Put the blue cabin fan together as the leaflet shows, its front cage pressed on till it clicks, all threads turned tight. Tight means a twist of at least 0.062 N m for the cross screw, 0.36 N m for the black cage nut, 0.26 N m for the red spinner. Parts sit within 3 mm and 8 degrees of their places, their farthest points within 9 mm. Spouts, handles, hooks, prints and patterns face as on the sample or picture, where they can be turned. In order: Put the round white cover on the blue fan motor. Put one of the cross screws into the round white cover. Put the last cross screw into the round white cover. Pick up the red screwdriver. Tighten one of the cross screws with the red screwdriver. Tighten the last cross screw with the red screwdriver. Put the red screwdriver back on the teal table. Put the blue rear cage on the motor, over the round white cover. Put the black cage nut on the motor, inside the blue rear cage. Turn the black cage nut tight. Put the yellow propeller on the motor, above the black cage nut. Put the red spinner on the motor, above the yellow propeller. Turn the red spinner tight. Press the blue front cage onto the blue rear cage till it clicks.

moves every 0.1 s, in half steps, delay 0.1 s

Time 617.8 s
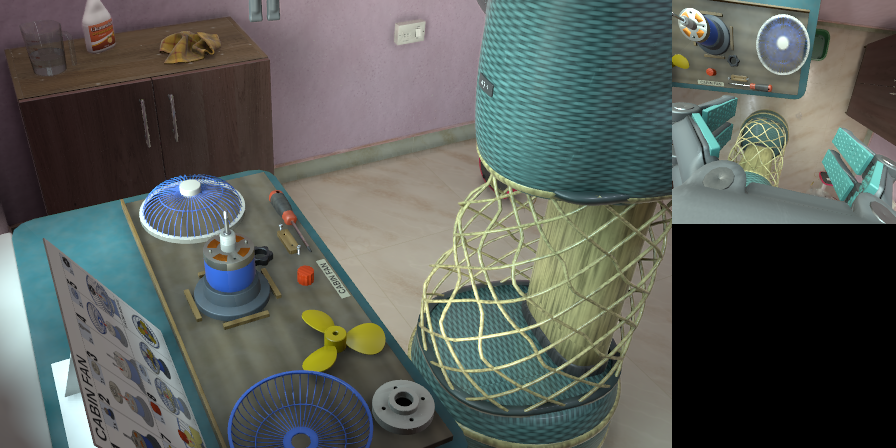C536 R465617572500600499476501597112e520528675

hold
B500500504
B500500514
B500500527
R501500496 B500500541
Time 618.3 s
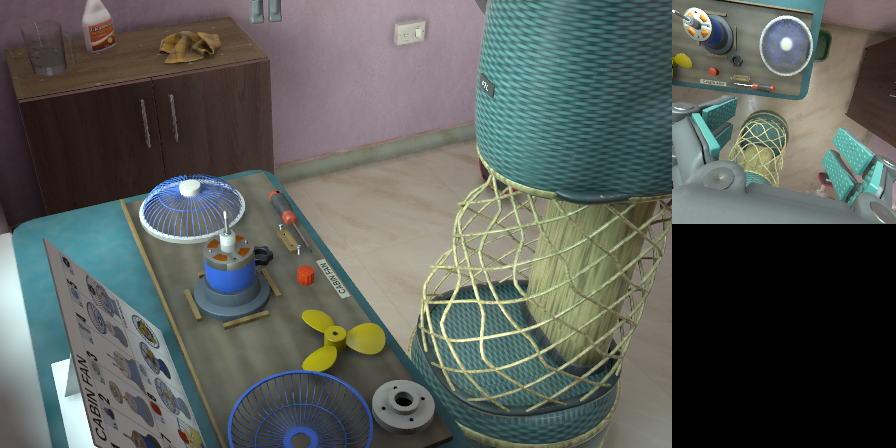C536 R466617568500600499474501596112e518528673

B500500553
R501500496 B500500563
R501500496 B500500569
B500500574
